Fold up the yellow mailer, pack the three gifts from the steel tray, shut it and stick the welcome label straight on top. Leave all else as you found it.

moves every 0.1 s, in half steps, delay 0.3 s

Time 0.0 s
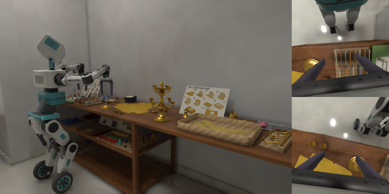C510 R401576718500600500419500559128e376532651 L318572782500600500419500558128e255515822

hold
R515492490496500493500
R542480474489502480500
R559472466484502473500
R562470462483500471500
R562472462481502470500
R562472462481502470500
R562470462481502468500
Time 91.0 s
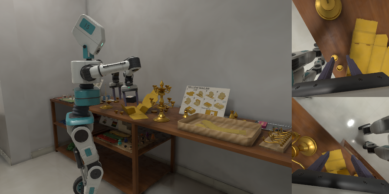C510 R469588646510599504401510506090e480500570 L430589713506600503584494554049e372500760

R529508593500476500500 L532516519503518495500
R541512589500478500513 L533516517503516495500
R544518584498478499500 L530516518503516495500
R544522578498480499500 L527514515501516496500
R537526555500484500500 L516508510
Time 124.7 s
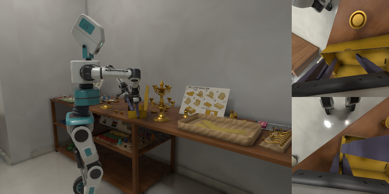C510 R482615656511599502490499600010e481519585 L471607670539584461513537592128e405515748

hold
hold
R501510496498500501500
hold
hold
hold
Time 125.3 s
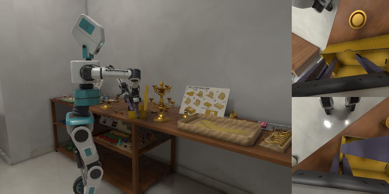C510 R482615656511599502490499600009e481520585 L471608670539584461513537592128e405515748

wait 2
R501510496498502501490 L500510508507496504500
Re499506504 L500478506497496503460e490482506
L505444522498498501460e478454513
L505428551504498501460e464446517
L502448577508498508460e455462523
L499476589507498514460e459486520
L500492595506496516460e467496516
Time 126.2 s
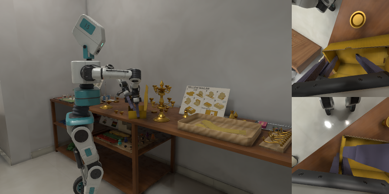C510 R482616656511599501491500600009e481520586 L471602672538582458511541590121e402511750

L497500598508494519460e474498512
L496502602508496519460e479500509
L496502602508496519500
L498502603508496517500
L498504601506496516500
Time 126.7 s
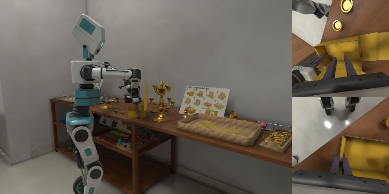C510 R482616656511599501491500600009e481520586 L471595699527590465502536593010e391506756

L498506601507498514500
R501508496500500500500 L498506601507498514500e509502496
R501508496506500502500 L498506603507498514500e514500493
R502508499510500501500 L499506599507498512500e523504492
R502508499514500502500 L498518586505498512500
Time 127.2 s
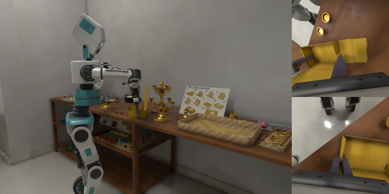C510 R482616656511599501491500600009e481520585 L470595727514594470495531595000e390508756

R502508499514500502500 L502532573504498509500
L503552559502500507500
L505570545503502505500
L504588526
L504592509501500502500
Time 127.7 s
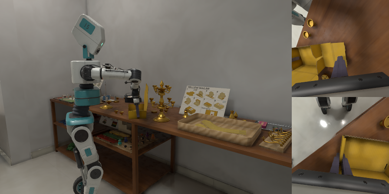C510 R483616655510599510491491599009e481520579 L469599749505596473491527596000e395511754

L502560501e519530484
L502522499
hold
hold
L504504485
